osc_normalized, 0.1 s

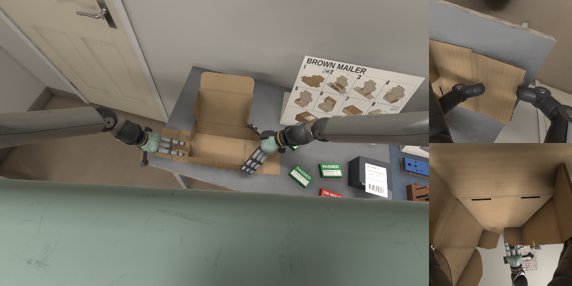R 446 -109 54, 4 71 -71, -100 5 -1, 126, tips 0 -100 128, 23 99 132, 0 99 132, -23 98 134. L 435 247 20, 14 -26 -96, 6 97 -25, 40, tips 0 30 129, 23 -101 130, 0 -28 131, -23 -100 132. Base. Head 3 66. Camera 115 3 822, 41 2 -91, 5 -100 0

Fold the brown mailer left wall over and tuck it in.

[0.000, 0.000, 0.000, 0.000, 0.000, 0.000, -1.00, 0.000, 0.000, 0.000, 0.000, 0.000, 0.000, 0.000, -0.037, 0.027, 0.000, 0.010, -0.012, 0.000, 0.000, 0.000, 0.000, 0.000, 0.000, 0.37, 0.000, 0.000, 0.000, 0.000, 0.000, 0.000, 0.000, 0.000, 0.000, 0.000, 0.000, 0.000, 0.000, 0.000, 0.000, 0.000, 0.000]
